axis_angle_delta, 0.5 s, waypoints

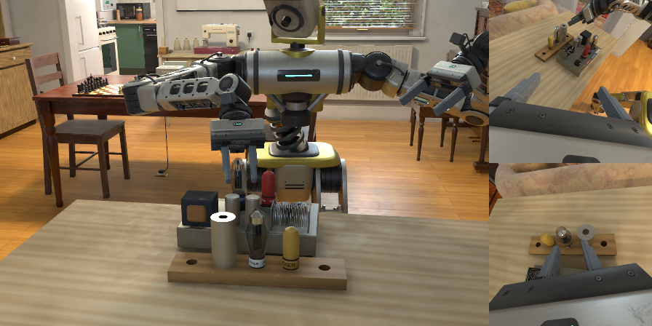R 596 -143 1004, 72 9 -69, 13 -99 0, 40. L 406 256 1107, 31 -77 -56, -93 -37 0, 110. Camera 1592 -98 1355, -95 -4 -31, -3 100 -1

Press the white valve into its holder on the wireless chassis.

right position: 2.4 3.2 -0.8; rotation: -0.05 0.07 -1.00 6.7
left position: 0.0 0.0 0.0; rotation: -0.85 -0.22 -0.48 0.1
